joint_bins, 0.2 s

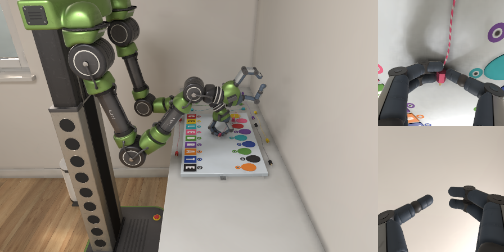R joints 0 8 135 0 -68 0, 640 -221 1306, 90 0 43, -43 0 90, 25, tips 0 -22 130, 12 20 131, -12 20 131. L joints -9 4 106 11 -73 168, 535 121 878, -3 -4 -100, 93 -38 -1, 8, tips 0 16 129, 12 -5 131, -12 -14 130. Torso joints 648. Base. Camera 418 -1090 1629, -3 87 -50, 100 2 -3

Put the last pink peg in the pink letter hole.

128 128 128 128 128 128 50 128 128 128 128 128 128 128 128 128 127 127 133 128 127 124 0 128 128 128 128 128 128 128 128 128 128 128 128 128
